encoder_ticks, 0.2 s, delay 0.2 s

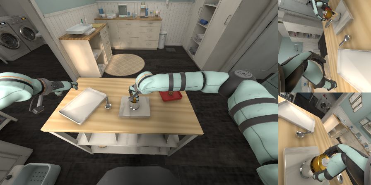R joints 91 39 -80 104 75 -73 83, 508 22 929, -1 -1 -100, 86 51 -1, 55, tips 13 6 105, 18 73 105, 4 73 105. L joints 20 86 -5 124 81 -65 4, 491 361 1003, 43 38 -82, -66 75 1, 59, tips 13 -4 104, 18 -75 106, 3 -75 105. Torso joints 228. Camera 153 0 1352, 68 -1 -73, -1 -100 0
3081,2493,1137,3226,2903,1215,2997,55,13,6,105,18,73,105,4,73,105,2274,3022,1989,3461,2965,1314,2096,59,13,-4,104,18,-75,106,3,-75,105,228

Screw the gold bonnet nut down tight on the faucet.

3010,2498,1234,3059,3313,1363,2023,55,12,5,105,18,74,105,4,74,105,2274,3022,1989,3460,2965,1314,2095,60,13,-4,104,18,-76,106,3,-75,105,228
